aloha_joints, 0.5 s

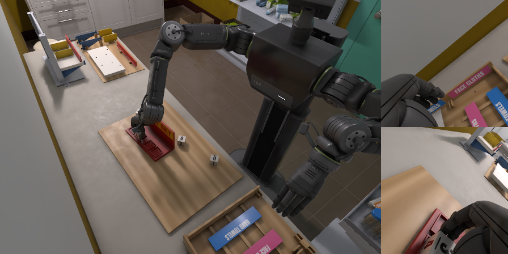R joints 104 30 -136 83 82 -79 142, 566 -298 47, 2 3 -100, 3 -100 -3, 28, tips 13 19 104, 20 60 105, 6 59 105, -9 36 47, -18 35 43. L joints 137 72 -122 120 81 -69 49, 485 297 276, 0 0 -100, -100 0 0, 81, tips 13 10 103, 18 -89 104, 3 -90 105, -11 -90 102, -24 -88 86. Torso joints 724. Base. Camera 870 329 828, -47 -48 -74, -75 67 3
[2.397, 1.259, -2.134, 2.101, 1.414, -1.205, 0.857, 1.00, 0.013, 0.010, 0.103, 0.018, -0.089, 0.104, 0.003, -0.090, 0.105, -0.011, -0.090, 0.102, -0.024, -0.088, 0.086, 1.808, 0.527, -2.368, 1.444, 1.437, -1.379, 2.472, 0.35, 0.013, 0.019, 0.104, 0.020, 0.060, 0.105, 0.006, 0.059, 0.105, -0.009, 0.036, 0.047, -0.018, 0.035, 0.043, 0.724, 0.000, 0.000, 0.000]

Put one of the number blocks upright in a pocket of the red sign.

[2.396, 1.258, -2.134, 2.101, 1.414, -1.205, 0.856, 1.00, 0.013, 0.010, 0.103, 0.018, -0.089, 0.104, 0.003, -0.090, 0.105, -0.011, -0.090, 0.102, -0.024, -0.088, 0.086, 1.809, 0.528, -2.365, 1.447, 1.435, -1.381, 2.474, 0.41, 0.013, 0.016, 0.105, 0.020, 0.062, 0.106, 0.006, 0.061, 0.105, -0.009, 0.035, 0.047, -0.018, 0.035, 0.043, 0.724, 0.000, 0.000, 0.000]
